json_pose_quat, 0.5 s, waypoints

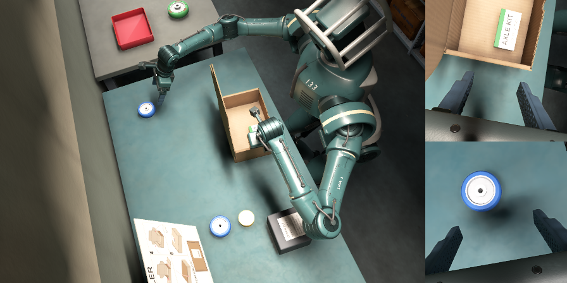R 663 -187 83, 41 3 -91, 11 -99 1, 97. L 304 172 164, 2 -32 -95, -100 -6 0, 60. Base. Camera 450 771 1290, 2 -49 -87, -98 14 -10
{"right": {"position": [0.663, -0.187, 0.083], "rotation": [0.005, -0.976, -0.054, -0.211], "gripper": 0.097}, "left": {"position": [0.304, 0.172, 0.164], "rotation": [0.110, 0.720, -0.675, 0.118], "gripper": 0.060}, "base": [0.000, 0.000, 0.000]}

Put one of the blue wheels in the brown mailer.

{"right": {"position": [0.701, -0.166, 0.066], "rotation": [0.005, -0.974, -0.057, -0.218]}, "left": {"position": [0.308, 0.207, 0.166], "rotation": [0.131, 0.716, -0.671, 0.144]}}
